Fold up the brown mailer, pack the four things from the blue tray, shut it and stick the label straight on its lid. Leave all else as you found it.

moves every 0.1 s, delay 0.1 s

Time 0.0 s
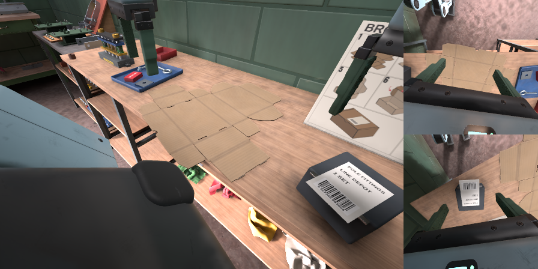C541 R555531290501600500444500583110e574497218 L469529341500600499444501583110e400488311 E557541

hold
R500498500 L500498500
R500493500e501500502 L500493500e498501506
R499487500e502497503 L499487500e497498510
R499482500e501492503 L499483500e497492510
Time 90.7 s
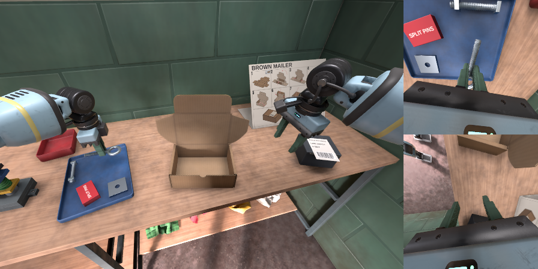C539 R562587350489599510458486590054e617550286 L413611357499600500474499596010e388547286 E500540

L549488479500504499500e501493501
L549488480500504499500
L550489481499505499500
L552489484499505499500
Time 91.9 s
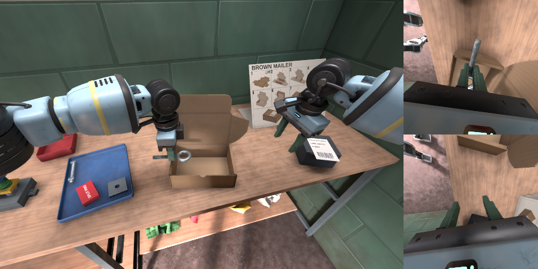C539 R562587350489599510458486590054e617549286 L481602346500600500493500600010e419542301 E500540

L542518497500503500500
L528532498501502499500
L513546499
L504550500
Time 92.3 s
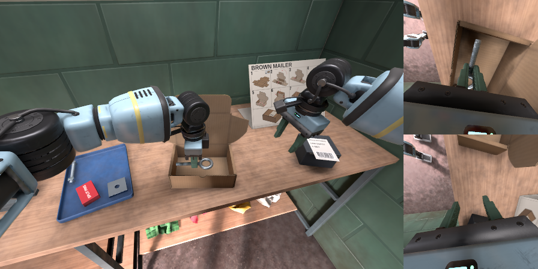C539 R562587350489599510458486590054e617550286 L494614345500600500496500600010e431550302 E500540

L500541500500500500500e506520498
L500527500500500500515e504511499
L500513500
hold
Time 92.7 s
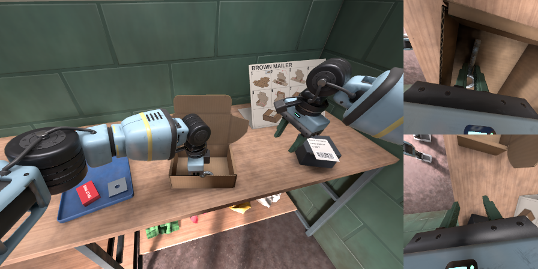C539 R562587349489599510458486590054e617550286 L494628345500600500496500600025e433556302 E500540

hold
hold
hold
L500478500
L499456500
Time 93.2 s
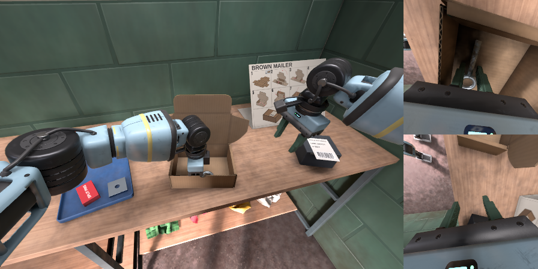C539 R562587349489599510458486590054e617550286 L494627345500600500496500600025e432555302 E500540

L498446501
L493451500500499500509e490473500
L477465501500496498500e474479497
L460482503501492497515e458490493
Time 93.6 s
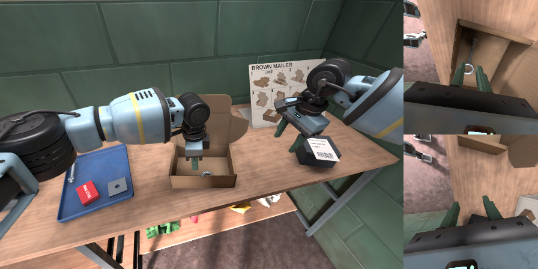C539 R562587350489599510458486590054e617549286 L492605345501600501495499600034e425544302 E500540

L450495503501490496500e451499489
L448498501501490495509e449501485
L448499497500490495500e449501481
L449502492500490496509e451503478
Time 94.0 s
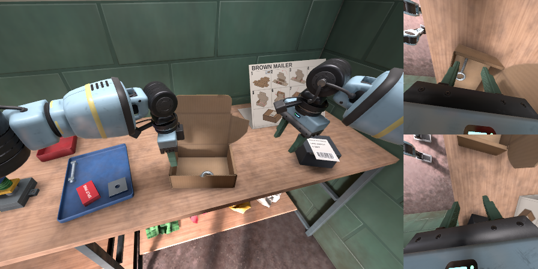C539 R562587350489599510458486590054e618550286 L471603345507600503481499598052e404544295 E500540

L450501489501490496500e452503474
L451502487501490496509e453503470
L450503486501490495500e456503467
L450506485501490495508e459504465
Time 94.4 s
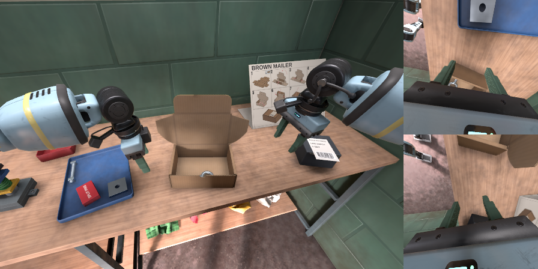C539 R562587349489599510458486590054e618549286 L449603340513599506466499594070e384545282 E500540

L451507485501490496500e463504463
L455510485500491496500e469505465
L472505492
L490503497500498500500
